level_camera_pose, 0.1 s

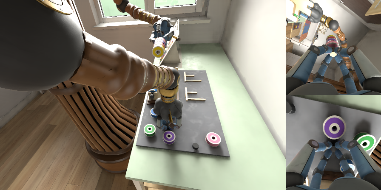R 62 573 410, 0 100 0, -70 0 71, 19, tips 0 -19 179, 20 0 179, 0 20 179, -19 0 179. L 65 265 724, -18 0 -98, 95 -26 -17, 16, tips 0 17 179, 18 0 179, 0 -18 179, -18 0 179. Base. Camera 602, -7 66 75, 99 11 0
R516643353500600500430500571019t500500500i500500500m500500500r500500500 L516566431482500402595474483016t500500500i500500500m500500500r500500500 B500500500

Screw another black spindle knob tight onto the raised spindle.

R516642353500600500430500571005t500512494i482500490m500483490r518501490 L516566431482499402595474483000t501485492i489500495m499522487r514500492
